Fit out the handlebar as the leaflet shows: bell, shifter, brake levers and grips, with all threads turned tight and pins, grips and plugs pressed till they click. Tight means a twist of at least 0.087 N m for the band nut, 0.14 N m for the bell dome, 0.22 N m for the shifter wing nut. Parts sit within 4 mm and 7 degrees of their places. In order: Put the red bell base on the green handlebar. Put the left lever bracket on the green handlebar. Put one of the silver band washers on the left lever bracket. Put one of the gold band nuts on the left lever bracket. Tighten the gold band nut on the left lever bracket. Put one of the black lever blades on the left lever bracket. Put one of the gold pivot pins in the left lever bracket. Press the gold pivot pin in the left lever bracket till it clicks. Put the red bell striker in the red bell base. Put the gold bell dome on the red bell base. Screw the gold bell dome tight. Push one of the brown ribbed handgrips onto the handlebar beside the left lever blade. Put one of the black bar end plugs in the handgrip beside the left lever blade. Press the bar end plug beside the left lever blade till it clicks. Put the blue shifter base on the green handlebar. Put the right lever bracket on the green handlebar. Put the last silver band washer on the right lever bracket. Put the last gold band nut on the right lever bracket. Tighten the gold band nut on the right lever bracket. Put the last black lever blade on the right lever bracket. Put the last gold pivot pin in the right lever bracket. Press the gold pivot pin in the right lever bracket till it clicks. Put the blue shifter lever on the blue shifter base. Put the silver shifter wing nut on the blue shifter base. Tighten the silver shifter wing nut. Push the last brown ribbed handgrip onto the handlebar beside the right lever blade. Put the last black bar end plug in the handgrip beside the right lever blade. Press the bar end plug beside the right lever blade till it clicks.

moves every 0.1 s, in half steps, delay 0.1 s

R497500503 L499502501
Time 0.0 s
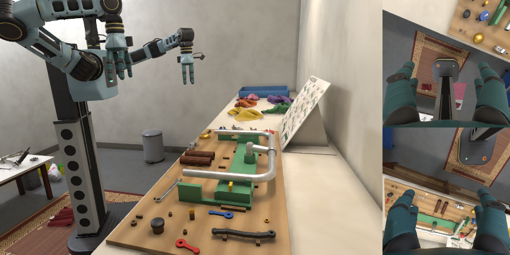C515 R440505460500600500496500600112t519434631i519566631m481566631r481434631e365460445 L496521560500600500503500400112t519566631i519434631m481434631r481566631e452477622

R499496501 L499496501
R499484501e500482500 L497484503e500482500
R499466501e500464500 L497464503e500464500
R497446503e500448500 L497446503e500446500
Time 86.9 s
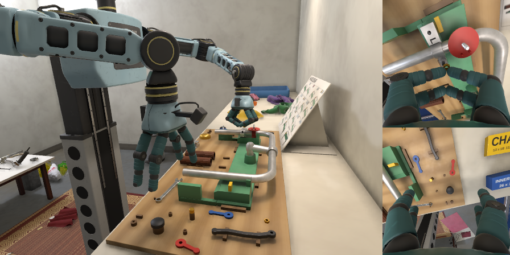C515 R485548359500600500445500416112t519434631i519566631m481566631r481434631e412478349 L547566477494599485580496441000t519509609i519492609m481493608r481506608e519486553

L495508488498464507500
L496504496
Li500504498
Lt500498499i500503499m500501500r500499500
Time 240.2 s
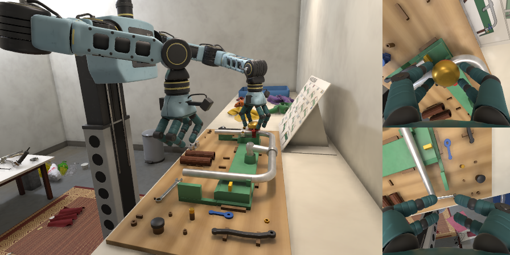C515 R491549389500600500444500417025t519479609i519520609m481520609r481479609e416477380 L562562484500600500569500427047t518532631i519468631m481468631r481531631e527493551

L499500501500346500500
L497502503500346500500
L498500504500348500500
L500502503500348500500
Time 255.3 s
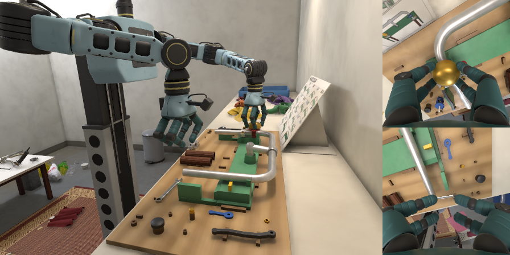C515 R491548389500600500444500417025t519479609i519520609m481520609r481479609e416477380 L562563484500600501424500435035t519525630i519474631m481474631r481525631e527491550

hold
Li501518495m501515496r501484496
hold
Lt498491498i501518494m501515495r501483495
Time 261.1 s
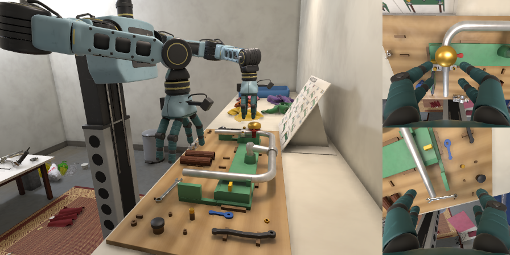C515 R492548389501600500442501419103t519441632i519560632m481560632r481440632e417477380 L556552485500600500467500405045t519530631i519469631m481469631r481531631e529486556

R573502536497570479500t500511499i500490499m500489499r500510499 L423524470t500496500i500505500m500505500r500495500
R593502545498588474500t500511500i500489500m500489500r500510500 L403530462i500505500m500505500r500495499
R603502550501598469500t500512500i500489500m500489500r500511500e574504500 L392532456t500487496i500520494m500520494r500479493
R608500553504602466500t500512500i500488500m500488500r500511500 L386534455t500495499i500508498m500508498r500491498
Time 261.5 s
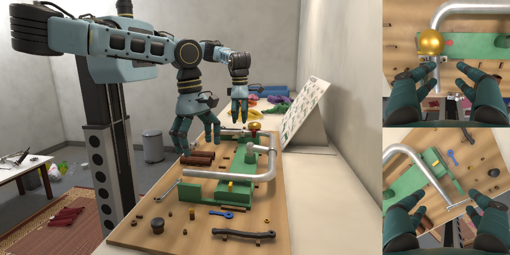C515 R504549394511599496416507446076t519455631i519547631m481546631r481453631e423479380 L544555480501600501467501405034t519525631i519475631m481475631r481525631e528488555

R609500554509602462500t500512500i500489500m500488500r500511500 L382534454t500502501i500497501m500497501r500503501
R608500553512598462500t500511500i500489500m500488500r500511500 L382534454
R601500551514592462500t500505500i500490500m500494500r500511500 L382534454
R584500542514576468500t500504500i500495500m500495500r500505500 L383534452
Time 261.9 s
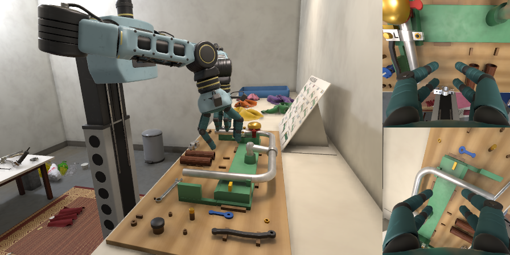C515 R522549402526596491403526498049t519469631i519534631m481533631r481465632e436480380 L526561472501600500467501405031t519524631i519477631m481477631r481522630e527492549

R562500533512556475500i500495500m500496500r500505500 L383534452
R537500520509534483500t500507499i500491498m500489498r500509498 L387532454
Rt500501500i500498500m500498500r500502500 L394530458
L414524465
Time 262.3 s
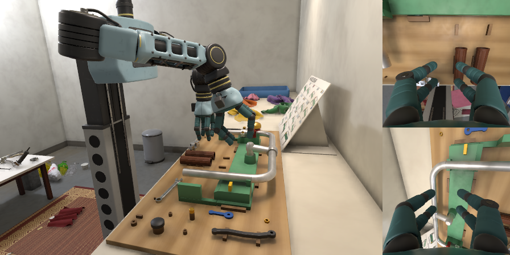C515 R532549407534593488411536528036t519474631i519526631m481526631r481473631e444482383 L508566465501600501467501405033t519525631i519476631m481476631r481524631e523496539

Rr500498500 L435520476
Rr500499500 L461512487
hold
hold
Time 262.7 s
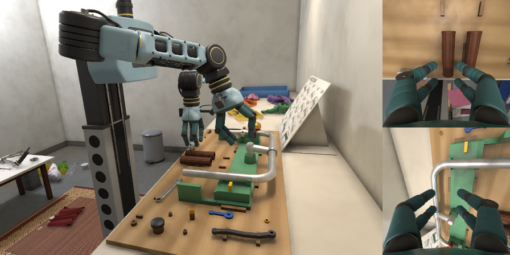C515 R532549407535593488412537530039t519472631i519528631m481528631r481472631e444483383 L499569461501600501467501405033t519525631i519476631m481476631r481524631e519499533

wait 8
L500502503
hold
hold
L503508500
L509514498
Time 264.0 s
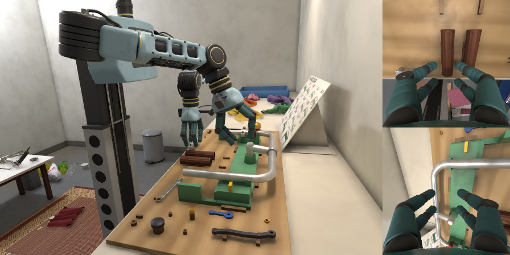C515 R532549407535593488412537530040t519472631i519528631m481528631r481472631e444483383 L498569460500600500467500405033t519525631i519476631m481476631r481524631e519499532

L517526492
L523534490
L523540490500498500500
L519540494
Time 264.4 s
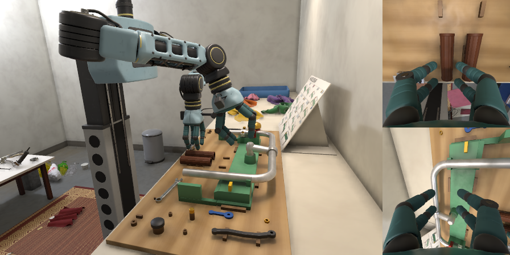C515 R532549407535593488412537530040t519472631i519528631m481528631r481472631e444483383 L500572459500600500467500405033t519525631i519476631m481476631r481524631e518500532

L510538496
L504534499
L501532501
L500530503
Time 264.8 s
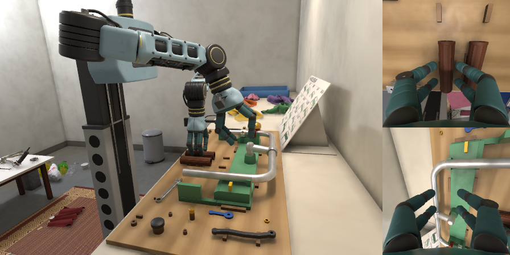C515 R532549407535593488412537530040t519472631i519528631m481528631r481472631e444483383 L503578458500600501468501405033t519525631i519476631m481476631r481524631e516502530

L500524503
L499518501
hold
hold
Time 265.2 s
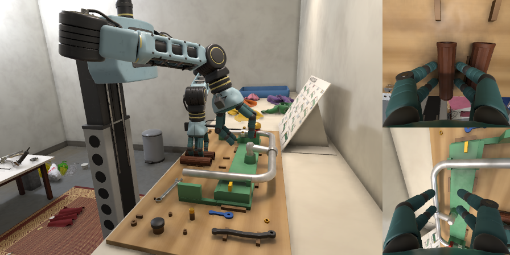C515 R532549407535593488412537530040t519472631i519528631m481528631r481472631e444483383 L503582458500600501468501405033t519525631i519476631m481476631r481524631e515504530

hold
Lt500496500i500503500m500504500r500497500
L500502503t500499500i500502500m500502500r500499500
Lr500499500
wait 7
L499498501
L500492503
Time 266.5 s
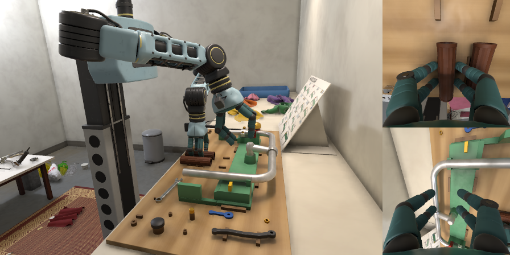C515 R532549407535593488412537530040t519472631i519528631m481528631r481472631e444483383 L503582458500600500468501405031t519523631i519477631m481477631r481523631e515504530

L500482508t500499500i500502500m500502500r500499500
L501470518
L501458537500500503500
L503448554t500499500r500499500
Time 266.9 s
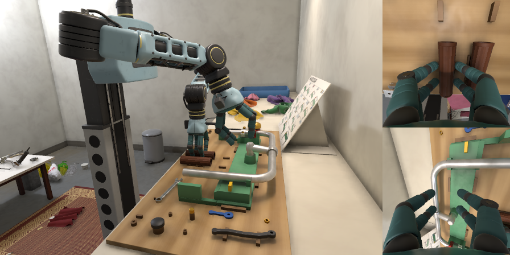C515 R532549407535593488412537530040t519472631i519528631m481528631r481472631e444483383 L503579459500600500468500405028t519523631i519478631m481478631r481522631e517503531

L504446570i500501500
L502450579t500499500m500501500r500499500
L499462588503500503500t500499500r500499500
L494474595i500502500m500502500
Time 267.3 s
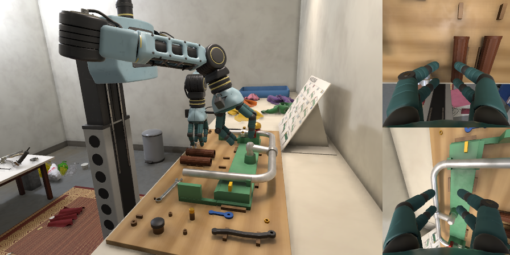C515 R532549407535593488412537530040t519472631i519528631m481528631r481472631e444483383 L504571470499600500468500405027t519522631i519479631m481479631r481521631e522499541

L490486599504502504500r500499500
L487494601i500499500m500499500
L488500603501500504500i500499500m500499500
L493504602501500504500
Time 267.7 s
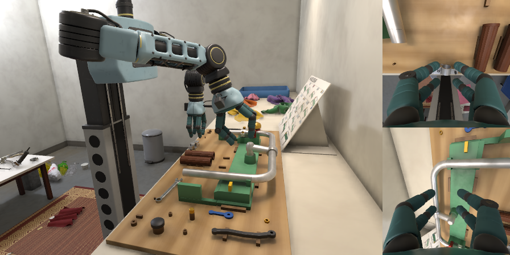C515 R532549407535593488412537530040t519472631i519528631m481528631r481472631e444483383 L502568485498600501468500405025t519521631i519480631m481480631r481521631e526497554

L506510592
L519512580503500503500
L528514561503500503500
L528512542
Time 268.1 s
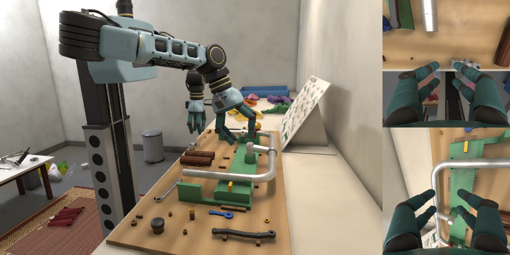C515 R532548407535593488412537530040t519472631i519528631m481528631r481472631e444483383 L504569499496600501468499405026t519521631i519480631m481479631r481520631e526495568

L520510525
hold
hold
hold
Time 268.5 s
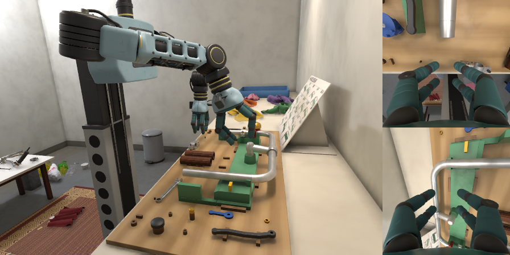C515 R532549407535593488412537530040t519472631i519528631m481528631r481472631e444483383 L507570503495600501468500405026t519521631i519480631m481479631r481520631e526494574

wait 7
L494500484t500504500i500496500m500496500r500504500
L490500463
L482498427500500497500t500503500
L478498396i500498500
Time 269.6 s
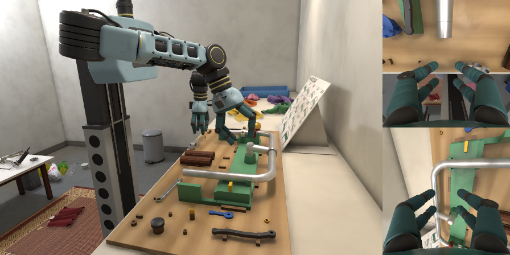C515 R532548407535593488412537530040t519472631i519528631m481528631r481472631e444483383 L507570501495600502468500405031t519524631i519477631m481477631r481523631e526495572

L472498369499500496500
L468496356497500494500
L467496351
L468494358495500494500
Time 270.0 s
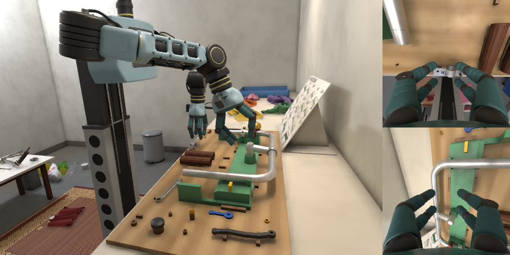C515 R532549407535593488412537530040t519472631i519528631m481528631r481472631e444483383 L503570483497600502468501405034t519525631i519475631m481475631r481524631e526498553

L471496383
L478496414
L487498450497500497500
hold
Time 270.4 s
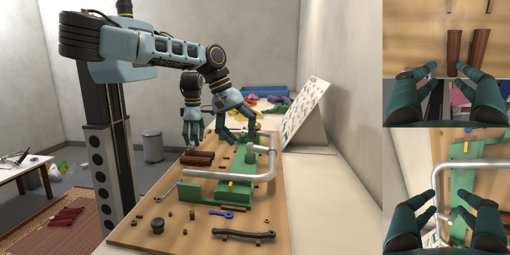C515 R532549407535593488412537530040t519472631i519528631m481528631r481472631e444483383 L499569463499600501468501405034t519525631i519475631m481475631r481524631e520499534

hold
hold
hold
hold
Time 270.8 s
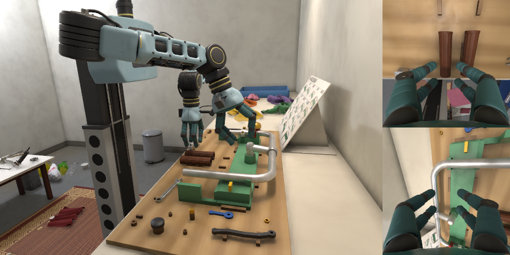C515 R532549407535593488412537530040t519472631i519528631m481528631r481472631e444483383 L498569459500600501468500405034t519525631i519475631m481475631r481524631e519499531

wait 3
L503508500
L508514500
L514526498
L520534498
L520540498
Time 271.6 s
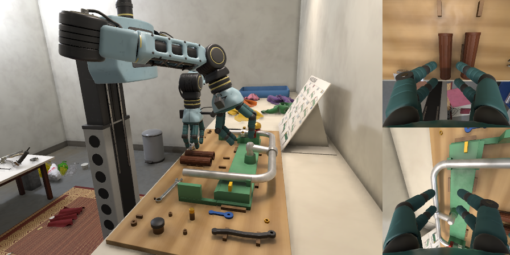C515 R532549407535593488412537530040t519472631i519528631m481528631r481472631e444483383 L500571459500600501468500405034t519525631i519475631m481475631r481524631e518500531

L516542499
L508538500
L504534502
L501530501
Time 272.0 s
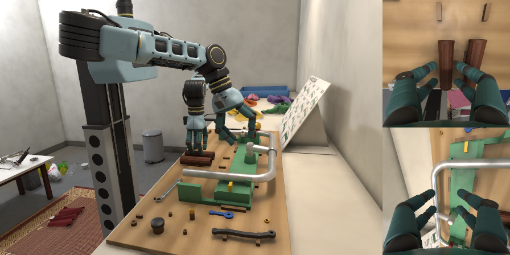C515 R532549407535593488412537530040t519472631i519528631m481528631r481472631e444483383 L502577458500600501468501405034t519525631i519475631m481475631r481524631e517502531

L500528503
L498524504
L498518504
hold
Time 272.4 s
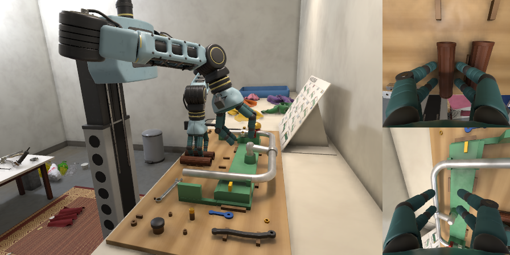C515 R532549407535593488412537530040t519472631i519528631m481528631r481472631e444483383 L503581459500600501468501405034t519525631i519475631m481475631r481524631e516504530

L499506501
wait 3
Lt500499500i500502500m500502500r500499500
hold
hold
Lr500499500
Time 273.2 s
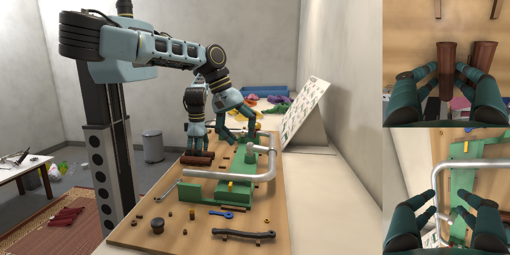C515 R532549407535593488412537530040t519472631i519528631m481528631r481472631e444483383 L503582459500600500468500405032t519524631i519476631m481477631r481524631e515504530

Lt500499500i500502500m500501500
Lr500499500
hold
Lm500501500r500499500
Lt500499500i500502500
Lr500499500
Lm500501500
Lr500499500
Lm500502500
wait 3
L499500501
L499498501
L499496501
L499494501
L499492501
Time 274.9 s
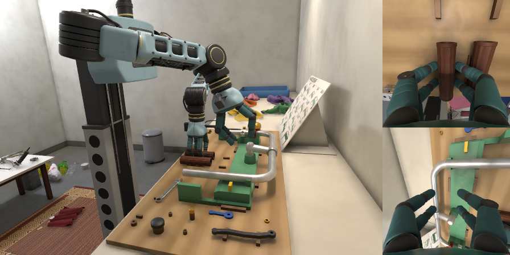C515 R532549407535593488412537530040t519472631i519528631m481528631r481472631e444483383 L503582459500600500468500405028t519523631i519478631m481478631r481522631e516504530

L500488503
L500486503
L500488503
L499490501
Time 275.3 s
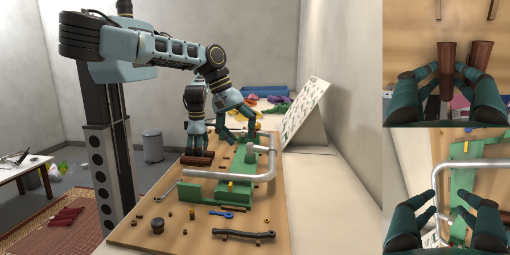C515 R532549407535593488412537530040t519472631i519528631m481528631r481472631e444483383 L503580459500600500468500405028t519523631i519478631m481479631r481522631e516504531

hold
hold
hold
hold
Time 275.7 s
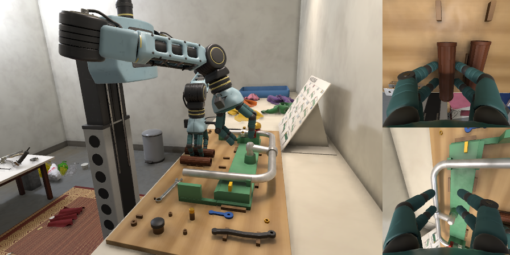C515 R532549407535593488412537530040t519472631i519528631m481528631r481472631e444483383 L503579458500600500468500405028t519523631i519478631m481479631r481522631e516503531

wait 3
L500498506
L499492511
L500486521
L503478530
L504470540
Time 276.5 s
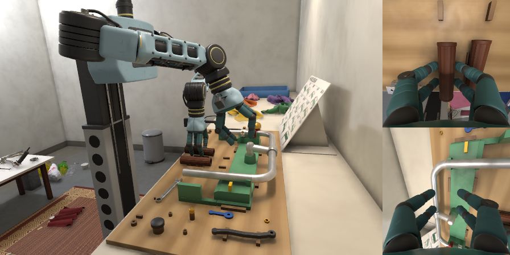C515 R532549407535593488412537530040t519472631i519528631m481528631r481472631e444483383 L503578460500600500468500405028t519523631i519478631m481479631r481522631e517502532

L504464548
L502462555
L502464561
L500470565
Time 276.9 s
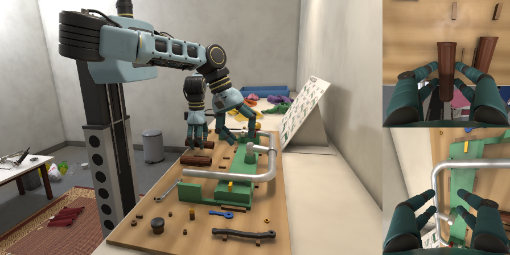C515 R532549407535593488412537530040t519472631i519528631m481528631r481472631e444483383 L503573466500600500468500405028t519523631i519478631m481479631r481522631e522500539

L497476571
L495484575
L492492578501500501500
L491498579
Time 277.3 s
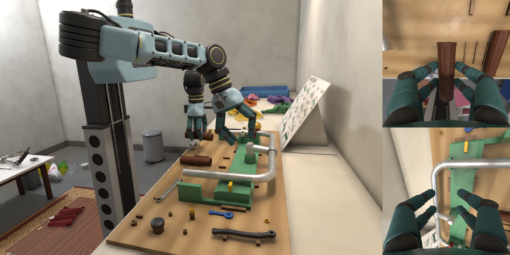C515 R532549407535593488412537530040t519472631i519528631m481528631r481472631e444483383 L503568477500600500468500405028t519523631i519478631m481479631r481522631e525497549

L488500579
L492502578
L498504575
L508508568
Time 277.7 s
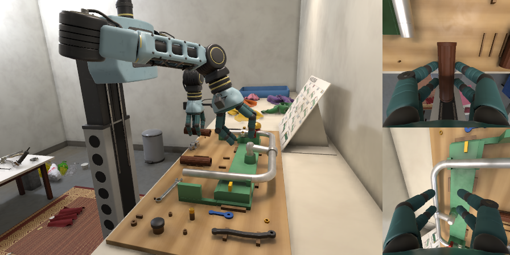C515 R532549407535593488412537530040t519472631i519528631m481528631r481472631e444483383 L502568489500600500468500405028t519523631i519478631m481479631r481522631e527496560

L516510562
L522512551
L522510539
L520510528
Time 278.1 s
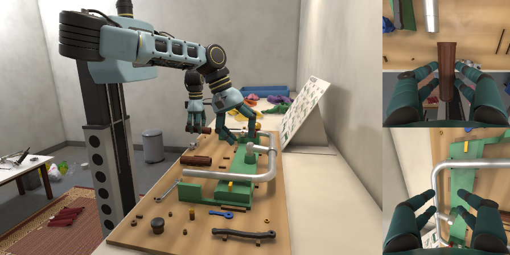C515 R532549407535593488412537530040t519472631i519528631m481528631r481472631e444483383 L504569499499600500468500405028t519523631i519478631m481479631r481522631e526495570

L516508518
L509506510
hold
L501502504
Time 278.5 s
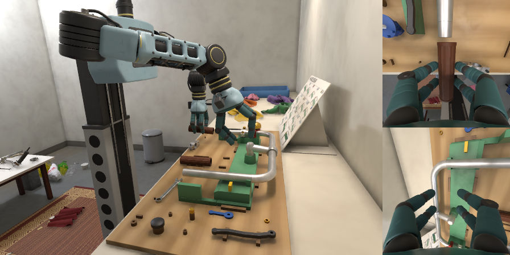C515 R532549407535593488412537530040t519472631i519528631m481528631r481472631e444483383 L507570502499600500468500405028t519523631i519478631m481479631r481522631e526494573

hold
hold
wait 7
L499500501500502503500
L500498500501502507500
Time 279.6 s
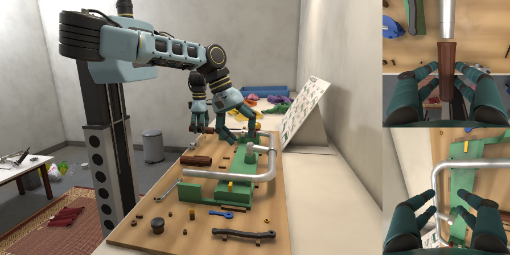C515 R532549407535593488412537530040t519472631i519528631m481528631r481472631e444483383 L507570503499600500468500405028t519523631i519478631m481479631r481522631e526494574

L500494500504500513500
L503490500506500516500
L503488500508500520500
L504488499507500523500
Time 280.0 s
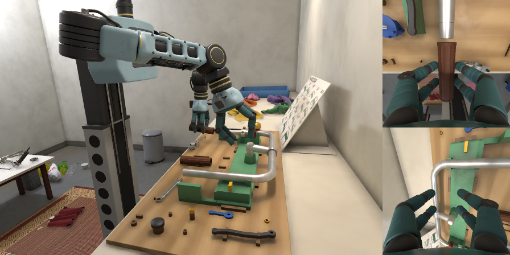C515 R532548407535593488412537530040t519472631i519528631m481528631r481472631e444483383 L507569503494600502467500406028t519523631i519478631m481479631r481522631e526494574

L506488497507500523500e505490490
L509490498506500522500
L509494498505500517500
L507498499504500513500
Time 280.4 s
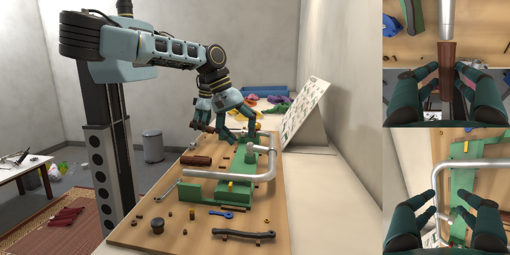C515 R532548407535593488412537530040t519472631i519528631m481528631r481472631e444483383 L508567502482598506467500406028t519523631i519478631m481479631r481522631e526493572

L504502499502500509500
L500506500
L499510501
L499510501500500497500
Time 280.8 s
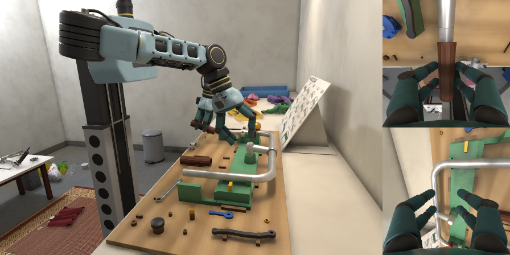C515 R532549407535593488412537530040t519472631i519528631m481528631r481472631e444483383 L509567502476597508467500406028t519523631i519478631m481479631r481522631e527493571

L499510501499500493500
L499510501495500488500
L499512501494500484500
L497512503494500481500
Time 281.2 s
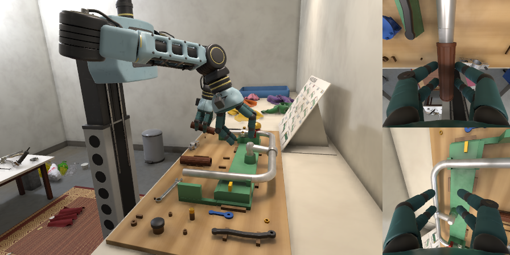C515 R532549407535593488412537530040t519472631i519528631m481528631r481472631e444483383 L509568502478597508467500406028t519523631i519478631m481479631r481522631e527493571

L497512503494500481500
L496512501492500480500
L499512501492500480500
L499510501492500480500
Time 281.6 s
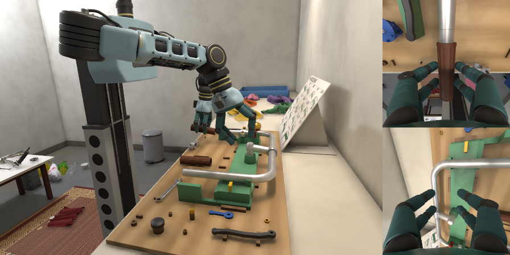C515 R532549407535593488412537530040t519472631i519528631m481528631r481472631e444483383 L509570502488599504467500406028t519523631i519478631m481479631r481522631e526493572

L500510500494500481500
L500510500494500481500
L500508500494500484500
L501506499495500486500
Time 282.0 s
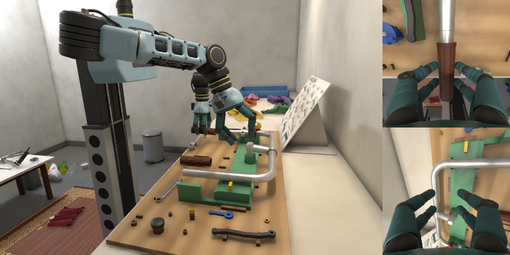C515 R532549407535593488412537530040t519472631i519528631m481528631r481472631e444483383 L510572502499600500467500406028t519523631i519478631m481479631r481522631e526494573

L503506500496500490500
L503504500498500491500
hold
hold
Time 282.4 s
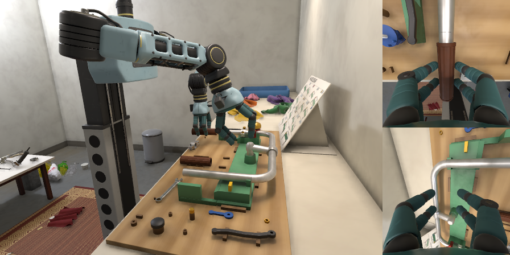C515 R532549407535593488412537530040t519472631i519528631m481528631r481472631e444483383 L510572502505600498467500406028t519523631i519478631m481479631r481522631e526494573

L499502501
hold
hold
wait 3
L500502500t500497499i500505498m500504498r500495499
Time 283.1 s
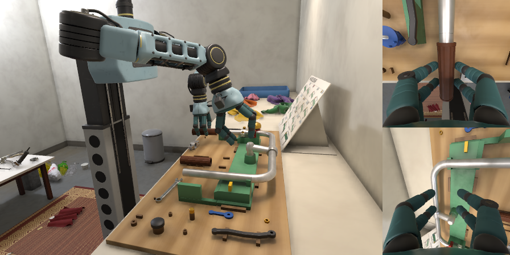C515 R532549407535593488412537530040t519472631i519528631m481528631r481472631e444483383 L510573502507600498467500406028t519523631i519478631m481479631r481522631e526494573

L503500500
L506500497i500505499m500504499r500495499
L509498498t500498500
L510498496
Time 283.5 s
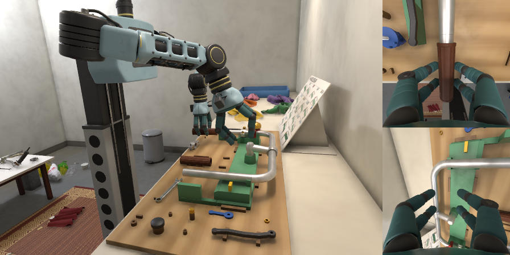C515 R532548407535593488412537530040t519472631i519528631m481528631r481472631e444483383 L511572501507600498467500406025t519521630i519480631m481480631r481521631e526494573

L510500496
L513500496m500504499
L513500496
L513500496
